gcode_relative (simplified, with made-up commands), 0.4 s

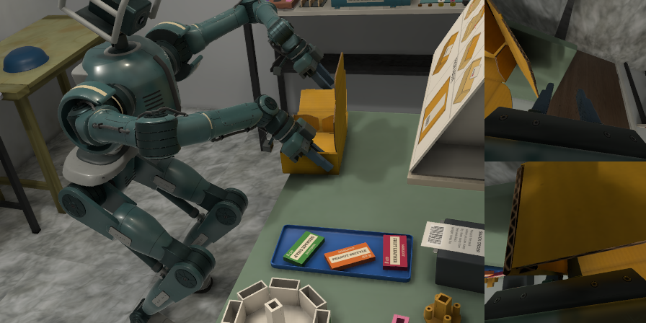R 597 -80 768, 70 8 -71, -11 99 1, 9. L 525 247 821, 60 7 -79, -12 99 0, 44. Base. Camera 907 -1183 1529, -37 76 -53, 92 36 -14

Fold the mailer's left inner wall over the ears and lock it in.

T1 G91 G1 X0.0 Y0.0 Z0.0 A0.0 B0.0 C0.0 S8.9
T2 G91 G1 X-0.3 Y0.2 Z-3.3 A0.2 B-0.2 C-0.7 S44.1
